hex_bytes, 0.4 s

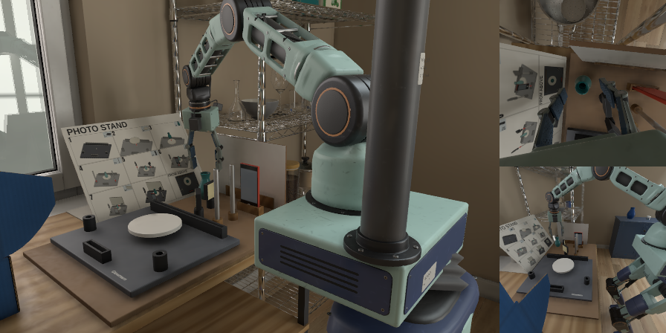R -142 320 1225, 5 99 16, 94 1 -35, 77. Base. Camera 1189, 0 26 97, 100 1 0

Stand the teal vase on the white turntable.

7687E9B4081480B8048AF800800800
